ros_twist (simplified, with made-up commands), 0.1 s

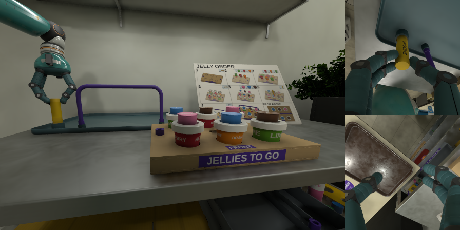R 420 -208 241, 0 0 -100, -1 100 0, 67, tips 0 -43 145, 12 42 146, -12 42 147. L 202 622 107, -9 -28 -96, 95 -32 0, 18, tips 0 19 146, 12 -15 147, -12 -17 147. Base. Head 43 9. Camera 164 63 123, 72 67 -16, 68 -73 0

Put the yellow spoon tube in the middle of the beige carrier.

right_twist: {linear: {x: 0.000, y: 0.000, z: 0.000}, angular: {x: 0.00, y: 0.00, z: 0.00}}
right_gripper: {position: 0.068}
right_thumb: {thumb_x: 0.000, thumb_y: 0.000, thumb_z: 0.000}
right_index: {index_x: 0.000, index_y: 0.000, index_z: 0.000}
right_middle: {middle_x: 0.000, middle_y: 0.000, middle_z: 0.000}
left_twist: {linear: {x: 0.000, y: 0.000, z: 0.000}, angular: {x: 0.00, y: 0.00, z: 0.00}}
left_gripper: {position: 0.000}
left_thumb: {thumb_x: 0.000, thumb_y: 0.000, thumb_z: 0.000}
left_index: {index_x: 0.000, index_y: 0.000, index_z: 0.000}
left_middle: {middle_x: 0.000, middle_y: 0.000, middle_z: 0.000}
cmd_vel: {linear: {x: 0.000, y: 0.000}, angular: {z: 0.00}}
head: {pan: 0.00, tilt: 0.00}
